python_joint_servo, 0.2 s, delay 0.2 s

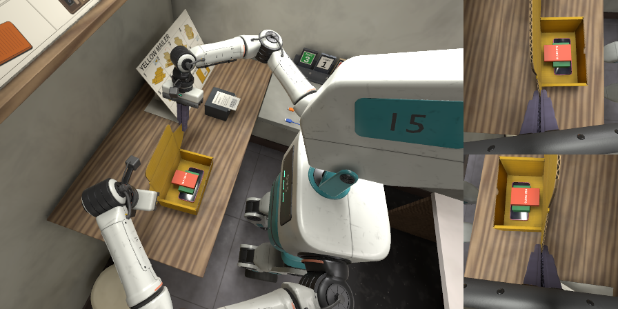R joints 107 50 -99 89 -67 84 -41, 506 -225 155, 2 28 -96, 98 -18 -3, 2. L joints 97 25 -81 75 -76 91 -35, 533 69 173, -2 -29 -96, -100 -5 3, 2. Torso joints 340. Base. Camera 309 239 874, 0 -47 -88, -98 -16 9
right.servo_j([1.868, 0.880, -1.721, 1.553, -1.170, 1.460, -0.718])
right.gripper.move(0.002)
left.servo_j([1.688, 0.439, -1.411, 1.305, -1.322, 1.585, -0.614])
left.gripper.move(0.002)
torso.move(0.340)
base.move(0.000, 0.000, 0.000)

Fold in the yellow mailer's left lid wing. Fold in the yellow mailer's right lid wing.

right.servo_j([1.981, 0.958, -1.808, 1.813, -1.257, 1.346, -0.105])
right.gripper.move(0.000)
left.servo_j([1.742, 0.508, -1.473, 1.526, -1.382, 1.482, -0.041])
left.gripper.move(0.000)
